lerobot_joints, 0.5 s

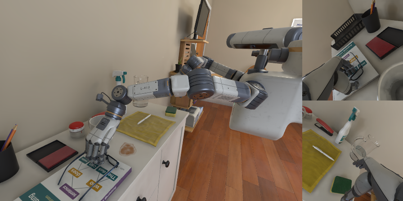R joints 108 11 -88 101 -108 91 -91, 439 55 143, 0 0 -100, 100 0 0, 96, tips 15 -12 123, 21 106 124, 4 106 125, -13 107 122, -28 104 102. L joints -65 128 32 49 90 -66 86, 487 577 40, 1 -1 -100, -4 -100 1, 28, tips 15 -25 124, 21 -68 125, 4 -68 125, -13 -69 122, -28 -71 109. Torso joints 439. Camera 145 854 396, 45 -83 -34, -87 -49 5
{"right_j1.pos": 108.2, "right_j2.pos": 11.5, "right_j3.pos": -88.3, "right_j4.pos": 100.7, "right_j5.pos": -108.5, "right_j6.pos": 91.4, "right_j7.pos": -91.2, "right_grip.pos": 100, "right_thumb_x.pos": 14.9, "right_thumb_y.pos": -12.0, "right_thumb_z.pos": 123.1, "right_index_x.pos": 21.1, "right_index_y.pos": 105.6, "right_index_z.pos": 124.2, "right_middle_x.pos": 3.9, "right_middle_y.pos": 106.3, "right_middle_z.pos": 125.3, "right_ring_x.pos": -12.6, "right_ring_y.pos": 106.7, "right_ring_z.pos": 121.6, "right_little_x.pos": -28.2, "right_little_y.pos": 104.3, "right_little_z.pos": 102.2, "left_j1.pos": -65.4, "left_j2.pos": 128.4, "left_j3.pos": 32.1, "left_j4.pos": 48.9, "left_j5.pos": 89.7, "left_j6.pos": -65.8, "left_j7.pos": 85.5, "left_grip.pos": 29, "left_thumb_x.pos": 15.0, "left_thumb_y.pos": -25.2, "left_thumb_z.pos": 124.3, "left_index_x.pos": 21.1, "left_index_y.pos": -68.1, "left_index_z.pos": 125.0, "left_middle_x.pos": 3.8, "left_middle_y.pos": -68.0, "left_middle_z.pos": 125.2, "left_ring_x.pos": -12.6, "left_ring_y.pos": -68.6, "left_ring_z.pos": 121.6, "left_little_x.pos": -27.6, "left_little_y.pos": -71.0, "left_little_z.pos": 109.3, "t1.pos": 438.7}

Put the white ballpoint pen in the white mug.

{"right_j1.pos": 108.2, "right_j2.pos": 11.5, "right_j3.pos": -88.3, "right_j4.pos": 100.7, "right_j5.pos": -108.5, "right_j6.pos": 91.4, "right_j7.pos": -91.2, "right_grip.pos": 100, "right_thumb_x.pos": 14.9, "right_thumb_y.pos": -12.0, "right_thumb_z.pos": 123.1, "right_index_x.pos": 21.1, "right_index_y.pos": 105.6, "right_index_z.pos": 124.3, "right_middle_x.pos": 3.9, "right_middle_y.pos": 106.3, "right_middle_z.pos": 125.3, "right_ring_x.pos": -12.6, "right_ring_y.pos": 106.7, "right_ring_z.pos": 121.6, "right_little_x.pos": -28.2, "right_little_y.pos": 104.3, "right_little_z.pos": 102.2, "left_j1.pos": -59.7, "left_j2.pos": 129.5, "left_j3.pos": 32.7, "left_j4.pos": 46.2, "left_j5.pos": 90.7, "left_j6.pos": -71.8, "left_j7.pos": 79.8, "left_grip.pos": 29, "left_thumb_x.pos": 15.0, "left_thumb_y.pos": -25.3, "left_thumb_z.pos": 124.3, "left_index_x.pos": 21.2, "left_index_y.pos": -68.1, "left_index_z.pos": 124.8, "left_middle_x.pos": 3.8, "left_middle_y.pos": -68.1, "left_middle_z.pos": 125.2, "left_ring_x.pos": -12.6, "left_ring_y.pos": -68.7, "left_ring_z.pos": 121.5, "left_little_x.pos": -27.8, "left_little_y.pos": -71.3, "left_little_z.pos": 109.5, "t1.pos": 438.6}
